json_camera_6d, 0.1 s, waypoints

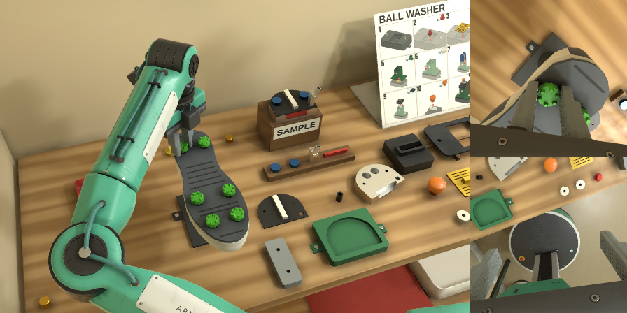R 466 -125 864, 0 69 72, 99 -9 9, 110. L -110 -23 1030, 0 69 72, 63 -56 53, 24. Base. Camera 934, 0 -69 -72
{"right": {"position": [0.466, -0.125, 0.864], "rotation": [-0.126, -0.717, 0.686, 0.992, -0.092, 0.086], "gripper": 0.110}, "left": {"position": [-0.110, -0.023, 1.030], "rotation": [-0.773, -0.460, 0.437, 0.635, -0.560, 0.533], "gripper": 0.024}, "base": [0.000, 0.000, 0.000]}

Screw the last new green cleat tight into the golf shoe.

{"right": {"position": [0.466, -0.125, 0.863], "rotation": [-0.126, -0.718, 0.685, 0.992, -0.091, 0.087], "gripper": 0.110}, "left": {"position": [-0.109, -0.023, 1.029], "rotation": [-0.768, -0.463, 0.441, 0.640, -0.556, 0.530], "gripper": 0.000}, "base": [0.000, 0.000, 0.000]}
